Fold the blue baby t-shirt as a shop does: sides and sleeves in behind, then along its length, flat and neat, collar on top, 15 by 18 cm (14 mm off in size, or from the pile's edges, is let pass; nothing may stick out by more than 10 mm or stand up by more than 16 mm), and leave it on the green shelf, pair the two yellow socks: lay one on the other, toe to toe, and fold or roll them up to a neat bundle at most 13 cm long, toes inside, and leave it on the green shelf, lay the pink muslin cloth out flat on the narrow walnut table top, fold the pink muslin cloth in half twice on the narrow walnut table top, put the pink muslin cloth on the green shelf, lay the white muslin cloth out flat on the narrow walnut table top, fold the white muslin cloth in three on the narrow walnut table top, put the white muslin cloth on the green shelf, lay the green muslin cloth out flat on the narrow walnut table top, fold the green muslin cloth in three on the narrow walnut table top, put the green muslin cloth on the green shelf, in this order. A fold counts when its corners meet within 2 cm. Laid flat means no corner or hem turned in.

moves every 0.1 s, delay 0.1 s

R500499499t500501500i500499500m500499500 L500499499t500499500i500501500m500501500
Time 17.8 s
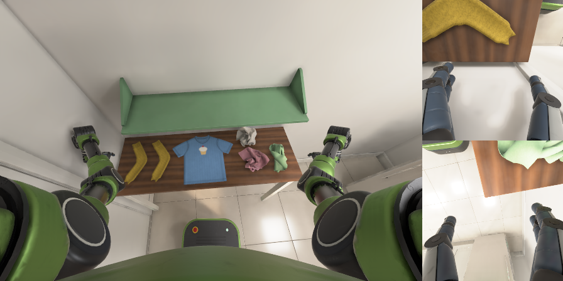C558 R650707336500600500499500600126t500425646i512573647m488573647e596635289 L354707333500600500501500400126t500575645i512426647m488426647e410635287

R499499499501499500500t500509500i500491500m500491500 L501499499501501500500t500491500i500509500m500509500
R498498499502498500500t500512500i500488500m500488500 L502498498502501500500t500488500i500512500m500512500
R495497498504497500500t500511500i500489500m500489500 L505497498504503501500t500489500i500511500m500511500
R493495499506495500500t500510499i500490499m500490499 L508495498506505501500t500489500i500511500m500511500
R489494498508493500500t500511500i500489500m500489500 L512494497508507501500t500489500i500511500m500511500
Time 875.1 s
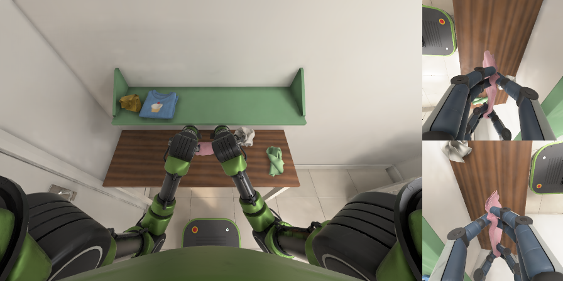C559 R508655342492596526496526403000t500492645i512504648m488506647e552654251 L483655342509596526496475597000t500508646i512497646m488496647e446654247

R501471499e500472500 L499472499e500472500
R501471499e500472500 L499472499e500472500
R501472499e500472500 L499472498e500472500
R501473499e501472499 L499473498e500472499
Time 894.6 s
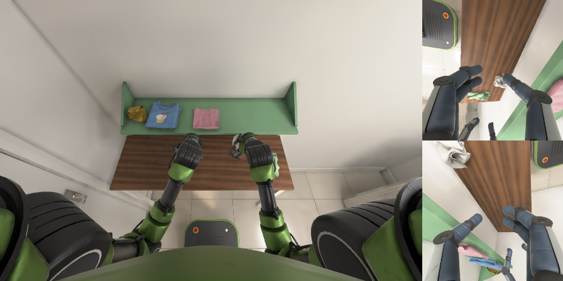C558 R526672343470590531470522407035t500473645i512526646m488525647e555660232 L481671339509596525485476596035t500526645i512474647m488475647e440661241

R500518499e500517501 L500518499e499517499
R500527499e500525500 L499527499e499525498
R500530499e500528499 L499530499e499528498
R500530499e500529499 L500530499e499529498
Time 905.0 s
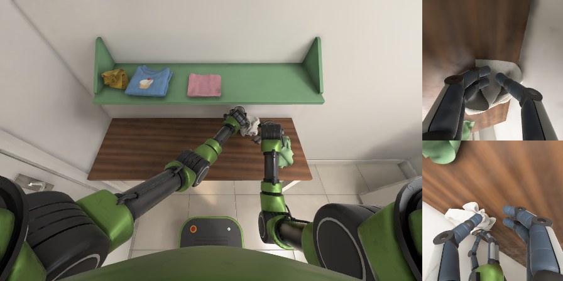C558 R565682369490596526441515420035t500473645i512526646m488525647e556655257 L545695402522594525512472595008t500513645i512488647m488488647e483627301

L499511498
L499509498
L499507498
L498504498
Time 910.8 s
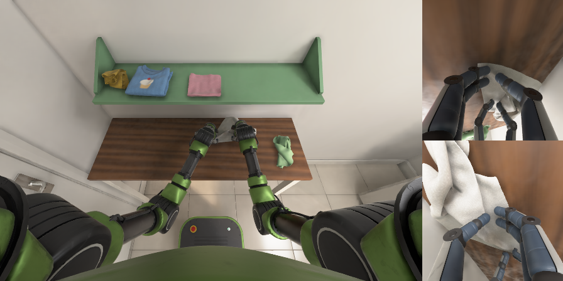C559 R533700379490596526485524404007t500487645i512511646m488512647e550655262 L503700375524593526501473596008t500513645i512488647m488488647e453654265

R496500492i500502501 L496501491
R494500487 L494501488
R492500482i500504501 L492501483
R490500478 L490501479
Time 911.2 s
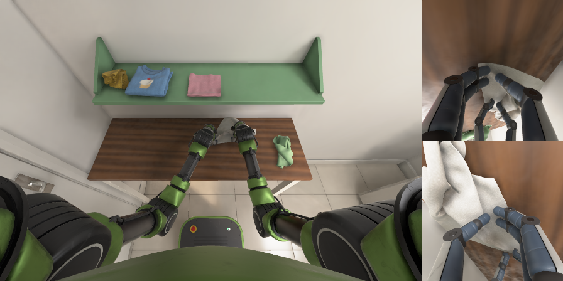C558 R534700380491596526483524405006t500487645i512510646m488512647e550655264 L504699376525593526502473596008t500513645i512488647m488488647e452654268

R489500474500501501500i500504501 L488501476
R487500472i500505502 L487501473
R487500470 L486501472
R486500470i500505502 L486501471
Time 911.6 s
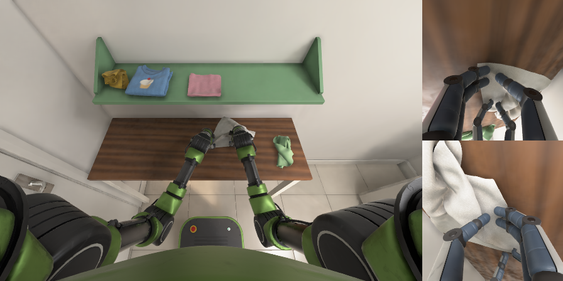C559 R528700368490596526484524404007t500487645i512511646m488512647e550657252 L498699364524593526501473596009t500513645i512488647m488488647e448656254

R486500469 L486502471i500495502
R486500469i500505502 L486502470
R487501469500501500500 L486501470
R486501469i500505502 L486501470
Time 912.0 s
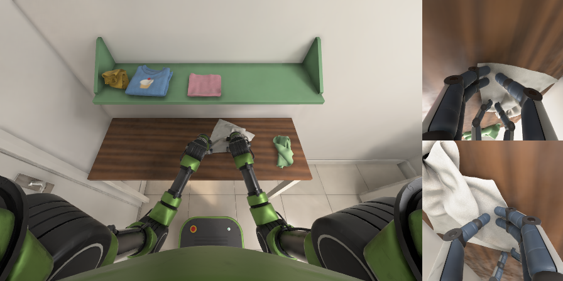C559 R524700358490596526483524404007t500487645i512511646m488512647e552657245 L494700355524593526501473596008t500513645i512488647m488488647e444657246

R487501469 L486501470
R486501469499501501500 L486501471
R486501469 L486501471
R486501469 L486501471
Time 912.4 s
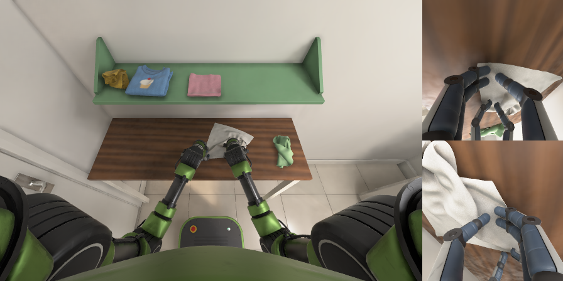C559 R520700349490596526482524405007t500487645i512511646m488512647e555657238 L489699347524593526501473596008t500513645i512488647m488488647e440657237

R486501468i500506503 L486502470
R486501469500501500500 L486501470
R487501469 L486501470
R487501469 L486501470
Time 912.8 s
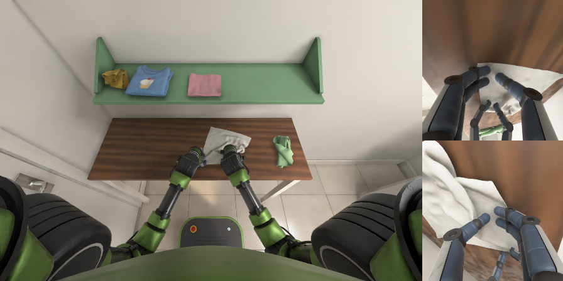C559 R515700338490596526481524405007t500487645i512511647m488512647e558657232 L485700337524593526501473596008t500513645i512488647m488488647e435656228

R487501468i500507502 L486501471
R486501468499501501500 L486501471
R486501469 L486501471
R486501470i500508502 L486502471i500495501
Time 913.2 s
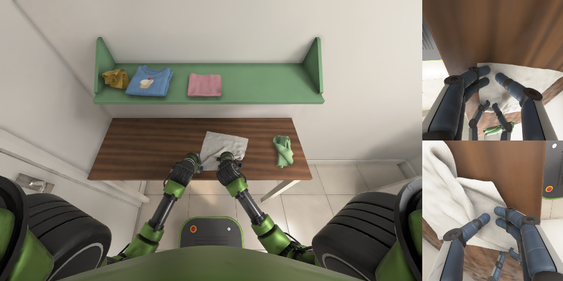C559 R511700330490596526480524405007t500487645i512512647m488512647e563656228 L481700329524593526501473596008t500513645i512488647m488488647e431654219

R487502471 L487502472
R488501473 L488502474
R490501477 L490501478
R492501481500501500500 L491501482
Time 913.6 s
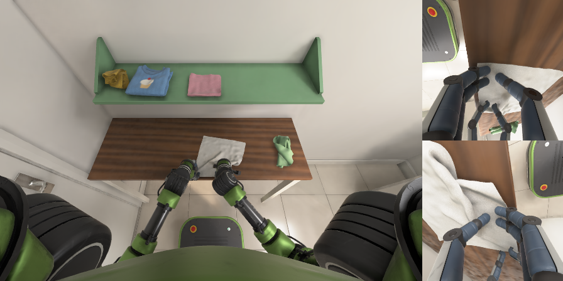C559 R507700321490596526480524405008t500487645i512513647m488512647e568655227 L477700320524593526501473596008t500513645i512488646m488488647e428651211

R494502486 L493501486i500495502
R495502489 L495501490
hold
Ri500506503
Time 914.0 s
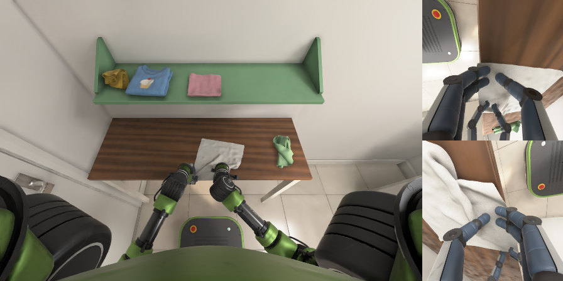C559 R506700318490596526479524405008t500487645i512512646m488512647e570654227 L475700317524593526501473596008t500513645i512488646m488488647e426649207

hold
Li500496502
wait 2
R500498500 L500497499i500496502
R500493500 L500493499
R500486500 L500486499i500496502
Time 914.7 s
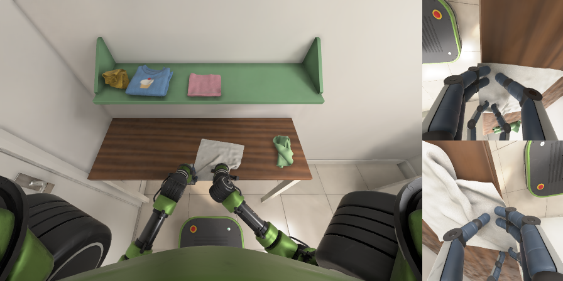C559 R506700318490596526479524405008t500487645i512513647m488512647e570654227 L475699317524594526501473596009t500513645i512487647m488488647e426649207

R500481500 L500480500499499500500i500499500
R500480501499500500500i500497498 L500480501498499501500i500503499
R502482505497499500500i500495498 L501482503497498502500
R507486515494499499500i500495498 L502488509494497504500i500503499
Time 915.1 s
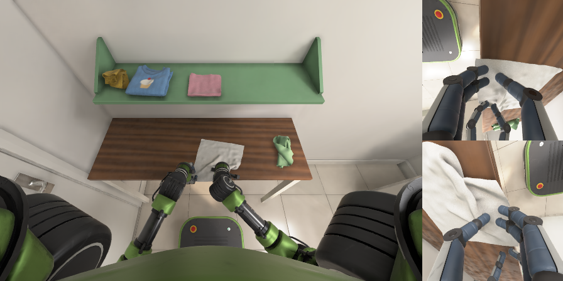C559 R506694318490596526480523405010t500487645i512516648m488512647e569655227 L475694317524594525500475597010t500513645i512486648m488488647e426649208

R513489526492499499500 L502491517492495505500i500502499
R518492538491499498500i500498499 L503494525490494506500
R523495546491499498500 L503495530489493507500
R525496549491499498500 L504497533489494507500
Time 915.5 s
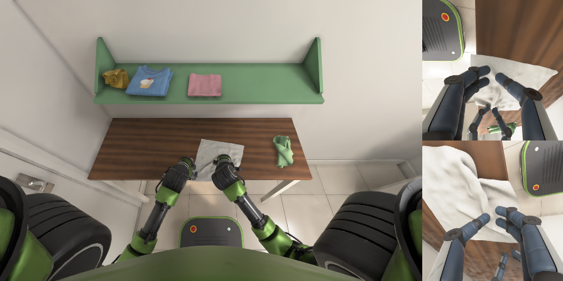C559 R510691326491598517481515403008t500487645i512513647m488512647e560657233 L476691322518597518496483598008t500513645i512488647m488488647e432654220

R526498548493499498500 L505497534491495506500
R526502547495499499500 L506498534494496504500
R525507545 L507498532497498502500
R521512537 L507498529
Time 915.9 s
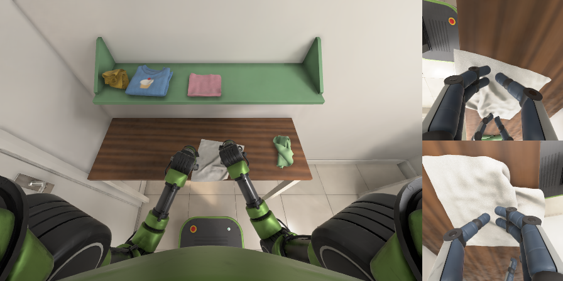C559 R518691341492599509482507402008t500487645i512512646m488512647e553657243 L477691333511599509491492599008t500513645i512488647m488488647e439657235

R515515527 L507499525
R509518515 L507499520
R504519506 L506499515
R501517502 L505499510
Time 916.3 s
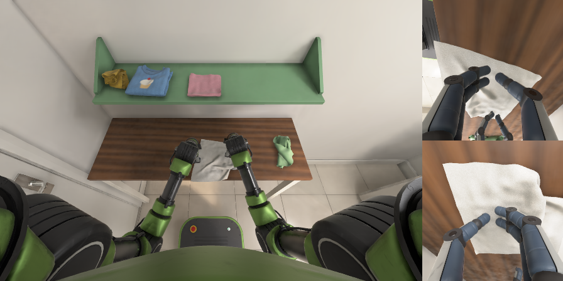C559 R523697350492599508482507402008t500487645i512512646m488512647e551657247 L479691341511599508491492599008t500513645i512488647m488488647e442657242

R500514499 L503499506
R500509498
R500505495 L501500501
R499501492
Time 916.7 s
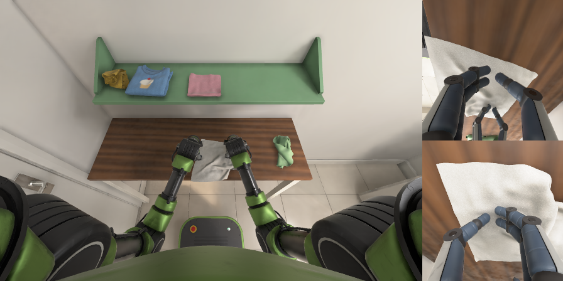C559 R523701350493599508482507402007t500487645i512512646m488512647e551657246 L480690343511599509491492599008t500513645i512488647m488488647e443657244

R499501489 L501500499
R498500485i500502501 L502499499
R498500482
R497500479i500504502 L502499499
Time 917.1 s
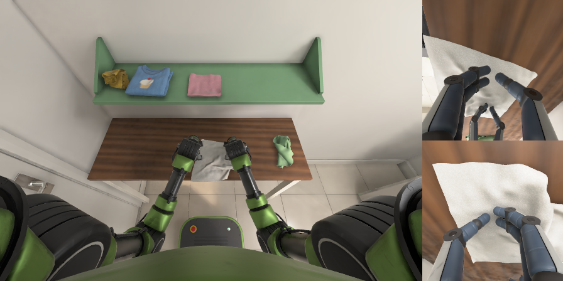C559 R522701346493599509482507402006t500487645i512510646m488512647e553657243 L481691343511599509491492599008t500513645i512488647m488488647e443657244

R497500476
R497500474i500504502 L502500499
R497500473i500504502
R497500474i500505502 L502499499
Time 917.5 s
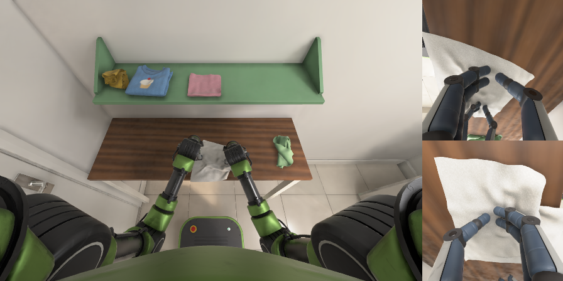C559 R521701339493599509482507402007t500487645i512510646m488512647e555657237 L481691343511599509491492599008t500513645i512488647m488488647e443657244

R497501474i500505502 L502499499
R497501474
R497501473i500505502 L502500499
R497501473i500506502
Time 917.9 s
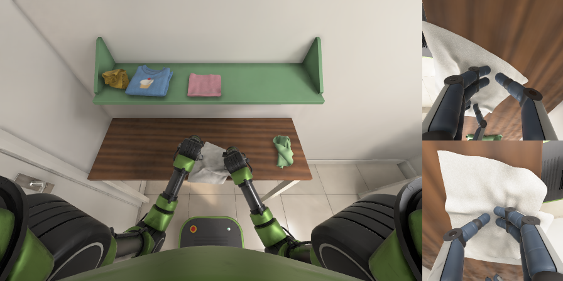C559 R520701332493599509482508402007t500487645i512510646m488512647e558656231 L482691343511599509491492599008t500513645i512488647m488488647e443657244

R497501473 L502499500
R497501474 L502499500
R498501477i500507502
R498501480 L502500499
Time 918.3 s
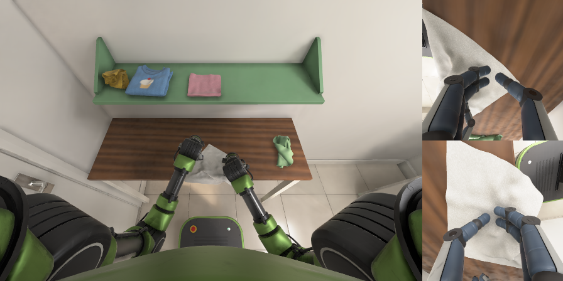C559 R520701324493599509482508402007t500487645i512511646m488512647e562655226 L482691343511599509491492599008t500513645i512488647m488488647e443657245

R498501483
R499501487
R499501490i500507503
hold
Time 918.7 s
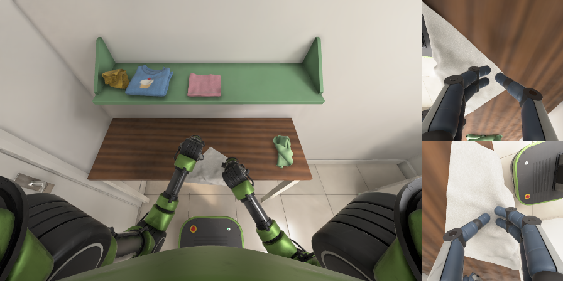C559 R519701319493599509482508402007t500487645i512512646m488512647e565654223 L483691343511599509491492599008t500513645i512488647m488488647e443657245

L500499499
hold
hold
hold
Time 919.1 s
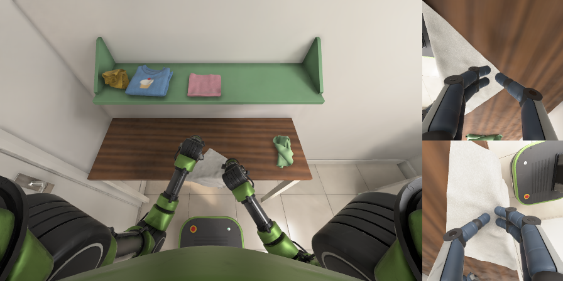C559 R519701318493599509482507402007t500487645i512511646m488512647e565654223 L483691343511599509491492599008t500513645i512488647m488488647e443657245

Ri500507503
hold
hold
Ri500508503
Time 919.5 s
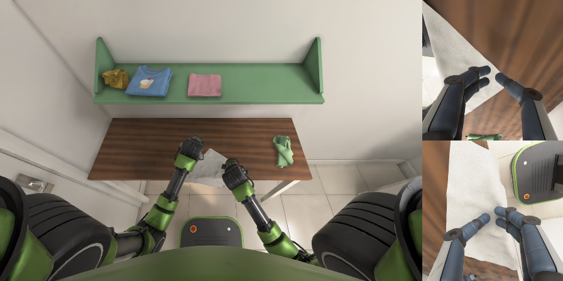C559 R519701318493599509482507402007t500487645i512511646m488512647e565654223 L483691343511599509491492599008t500513645i512488647m488488647e443657245

hold
hold
hold
hold
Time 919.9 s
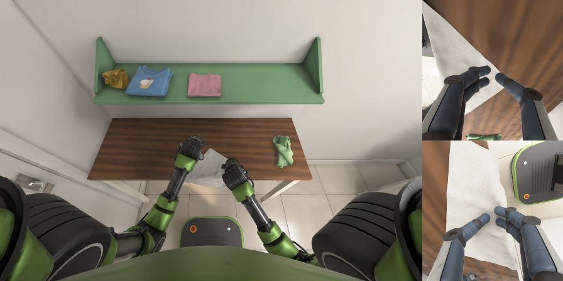C559 R519701318493599509482507402007t500487645i512511647m488512647e565654223 L483691343511599509491492599008t500513645i512488647m488488647e443657245

hold
hold
Ri500509503
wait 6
L502499500
L504500501499500501500
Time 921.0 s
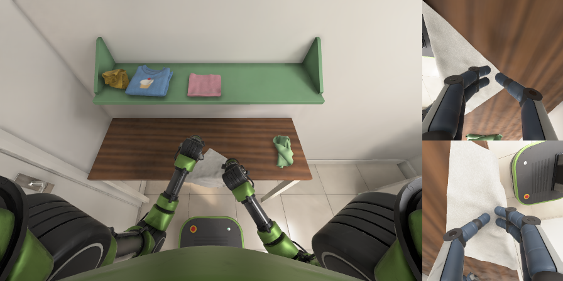C559 R519701318493599509482507402007t500487645i512512647m488512647e565654223 L483691343511599509491492599008t500513645i512488647m488488647e443657245

L508500502499501502500
Ri500509503 L511501503498502502500
L515502505498503503500
L517504506497503503500
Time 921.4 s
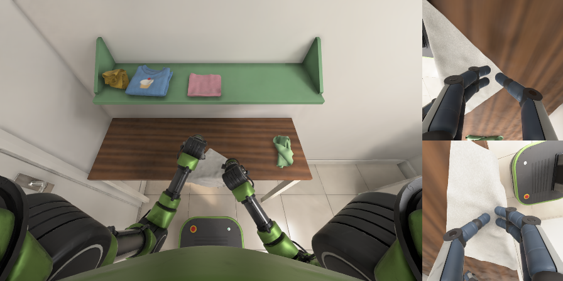C559 R519701318493599509482507402007t500487645i512512647m488512647e565654223 L486691344509599507493494600008t500513645i512488647m488488647e445657248

L519507507497503504500
L520509507496504505500
L520511508496504505500
L519512507496504505500
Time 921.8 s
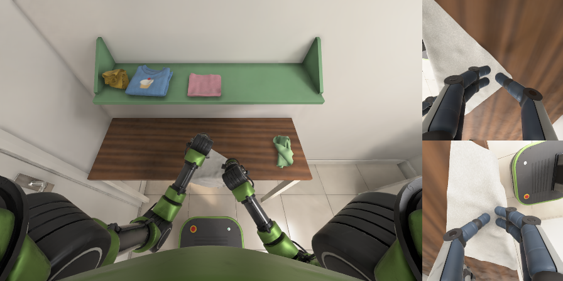C559 R519701318493599509482507402007t500487645i512512647m488512647e565654223 L492694347504600502497498600008t500513645i512488647m488488647e449656254

L516514507497503504500
L514514506
Ri500509502 L510514504
L506512502
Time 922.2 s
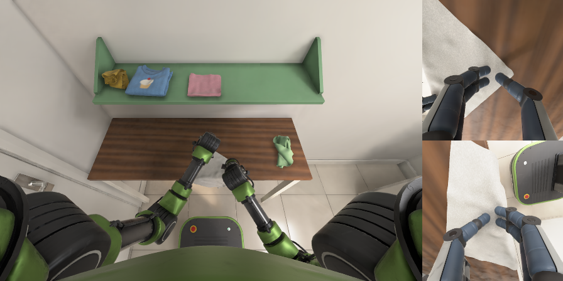C559 R519701318493599509482507402008t500487645i512512647m488512647e565654223 L496698349500600500500500600008t500513645i512488647m488488647e452656259

L502510500
L501507500
L500504499
Ri500507503
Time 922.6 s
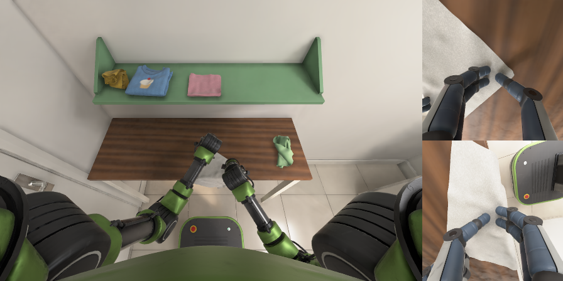C559 R519701318493599509482507402008t500487645i512514646m488512647e565654223 L497701349500600500500500600008t500513645i512488647m488488647e452655259

hold
Ri500506503
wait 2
R500499499500501500500i500505503 Lt500500501
R500496499499502500500
R501491500498503500500i500505502
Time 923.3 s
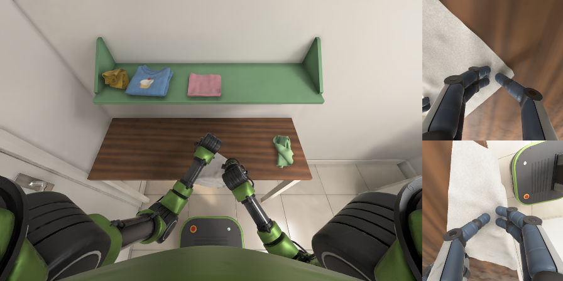C559 R519700318493599509482507402008t500487645i512514647m488512647e565654223 L497701350500600500500500600008t500513645i512488647m488488647e452655259

R503488501498505500500
R509486503498508499500i500498499
R516487504497512499500i500495498 Lt500502501
R526490506496515498500
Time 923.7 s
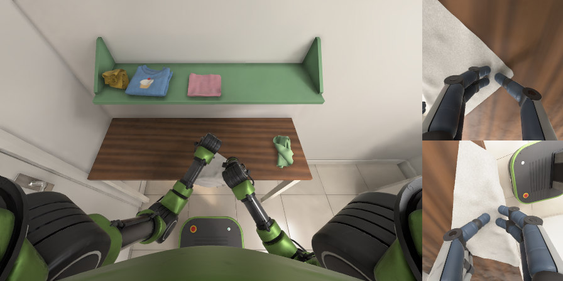C559 R521697318494600507476505403010t500487645i512517649m488512647e564655225 L497701350500600500500500600007t500512646i512488647m488488647e452655259

R533492508496517498500i500496498
R535496507496518497500
R533500506496517497500
R528503505497515497500
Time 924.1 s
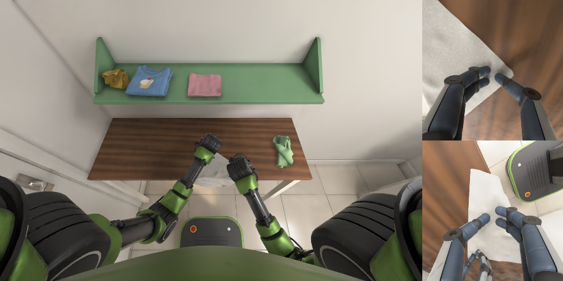C559 R531695321496600503459501409008t500487645i512512647m488512647e560656226 L497701350500600500500500600007t500512646i512488647m488488647e452655259

R522505504497512497500 Lt500503500
R516505503498509497500
R512504501499506498500 Lm500500499
hold
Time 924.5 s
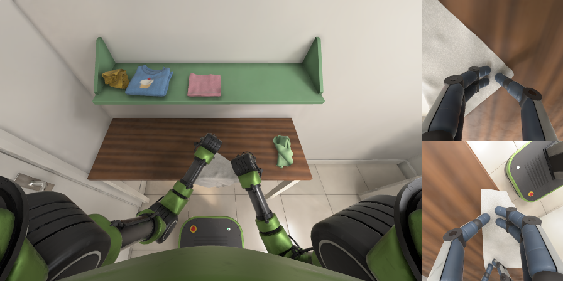C559 R538697322499600500447500415008t500487645i512512646m488512647e558656227 L497701350500600500500500600008t500513645i512489646m488488646e452655259

Lt500502501
hold
Lt500497499i500502499m500502500
Lt500494498i500505498m500504499
Lt500495498
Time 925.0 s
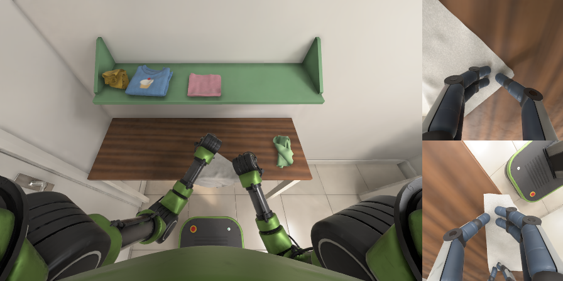C559 R539697322500600500446500416008t500487645i512512646m488512647e558656227 L497701350500600500500500600007t500512645i512489646m488489646e452655259

Li500503499
hold
R499501498 Lt500501501i500499501m500500501
R498502497 Lt500502501m500499501
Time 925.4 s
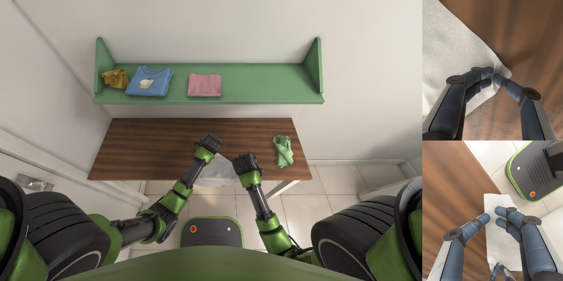C559 R539697322500600500446500416008t500487645i512512646m488512647e558656227 L497701349500600500500500600000t500509643i512493645m488492645e452655259

R497505495 Li500498501
R496507494 Lt500502501
R497509494 Lt500502501m500498501
R498509496
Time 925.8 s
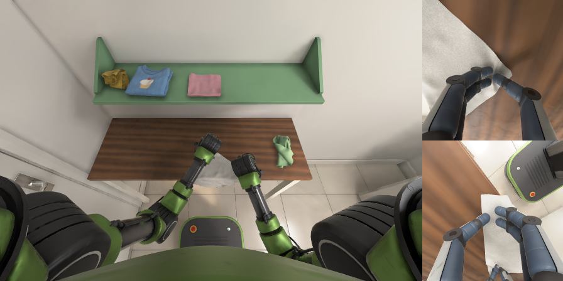C559 R538699321500600500446500416008t500487645i512512646m488512647e559656226 L497701349500600500500500600001t500509644i512492645m488492645e452655259

R499508497 Lt500503501
R499506499
R499504499 Lm500498501
Lt500502501i500499501
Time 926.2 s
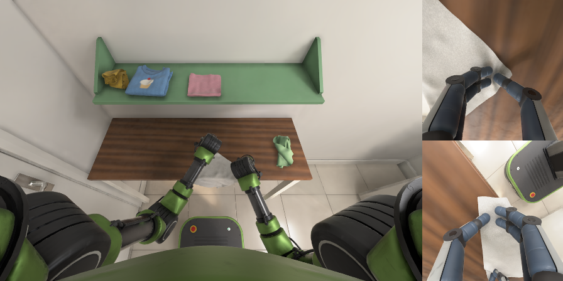C559 R538701320500600500446500416007t500487645i512512646m488512647e559655225 L497701349500600500500500600003t500511644i512491646m488491646e452655259

hold
Li500499501
hold
Rm500501500
hold
R499502501 L499501500
R499502503499499500500t500499501 L497501501500499500500
R498501506499498500500 L496501503500498500500
R498501510500497500500t500498501 L494501505500497500500
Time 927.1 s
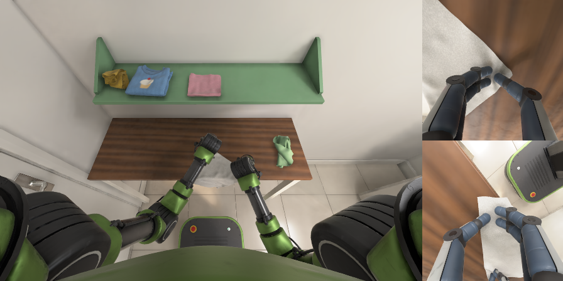C559 R538701321500600500446500416007t500488645i512512646m488512646e559656227 L497701350500600500499500600004t500511645i512491646m488490646e452655259

R497501514500495500500 L492502507500495500500
R496502517500494500500t500497501 L490502509500494500500
R496501520500493500500 L488502510500493500500
R495501523500492500500t500496501 L487502511500492500500
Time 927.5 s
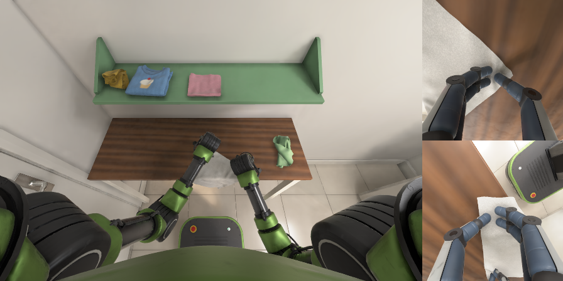C559 R537701325500600500450500413007t500488645i512512646m488512646e557656231 L495701352500600500494500600004t500511645i512491646m488490646e452655261

R495501525500492500500 L486502512500491500500
R494501526500491500500 L486502512500491500500
R494501526500491500500 L486502512500491501500
R494501525500491500500 L487502512500491501500
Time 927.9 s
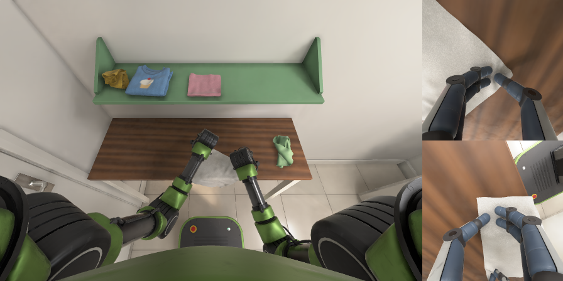C559 R535701334500600500460500409008t500487645i512512646m488512646e555657237 L490701356501600500484500599004t500511645i512491646m488490646e453655263

R494501525500492500500 L487502512500491501500
R494501525500492500500 L487502512500491500500
R494501525500491500500 L487502511500492500500
R494501525500491500500t500497501m500499500 L487502511500492500500
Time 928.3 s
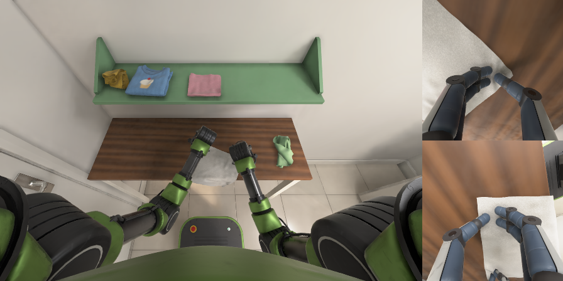C559 R533701341500600500467500406008t500487645i512512646m488512646e552657244 L487701360500600500476500597004t500511645i512491646m488490646e453654266

R494501525500491500500t500497502 L487502511500492500500
R494501526500492500500 L488502512500491500500
R493501526500492501500 L489502511500491500500
R493502525500492501500 L489502511500491501500
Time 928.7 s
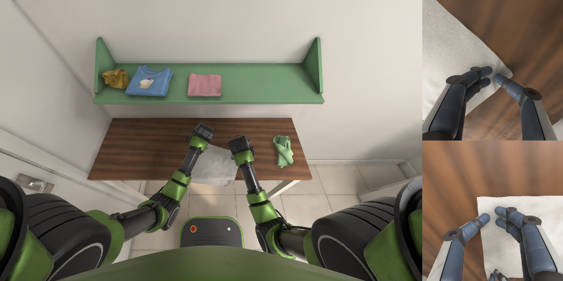C559 R531701349500600500476500403007t500487646i512512646m488511646e550657251 L484701363501600500467501595004t500511645i512491646m488490646e454653269

R493502525500491500500m500501500 L488502511501491501500
R493502525500491500500 L488502511500492501500
R493502525500491500500 L489502511500492500500
R493502525500492500500 L489502511500492500500
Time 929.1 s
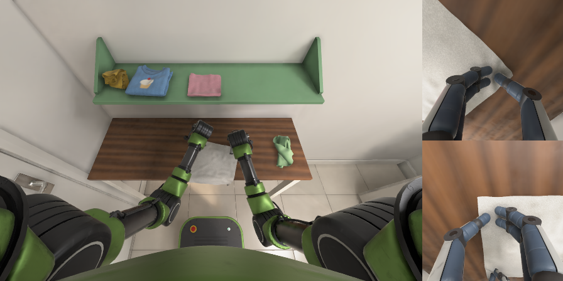C559 R529701357500600500485500401007t500488646i512512646m488512646e548656258 L480701367500600500459500591004t500511645i512491646m488490646e454652272

R493502525500492500500 L489502511500491500500
R493502525500492500500t500496501 L489502511500491500500
R492502525500492500500 L490502511500492500500
R492502524500492500500 L490502510500492500500
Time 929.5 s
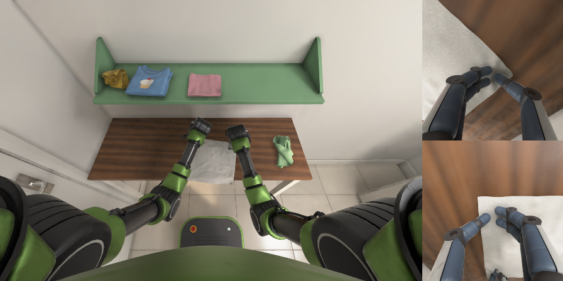C559 R527701365500600500494500400007t500488645i512512646m488512646e547654265 L477701370501600500451501587004t500511645i512491646m488490646e455651275

R492501523500492501500t500495501 L491502510500492501500
R493501521500493500500 L491502509500493501500
R494501518500494500500 L493502508500494501500
R495501515500495500500 L494502506500495500500
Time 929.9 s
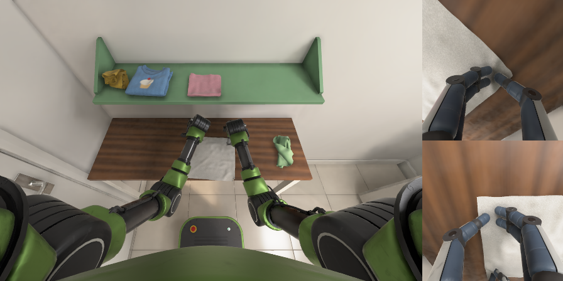C559 R525701372500600500502500400009t500486645i512512646m488512646e545652272 L475701373500600500444500583004t500511645i512491646m488490646e455649278

R496501511500496500500t500498501 L495502504501496500500
R497501508500497500500t500503499i500497499m500497499 L496502503500497500500
Rt500506498i500496499m500496499
L498502500500499500500
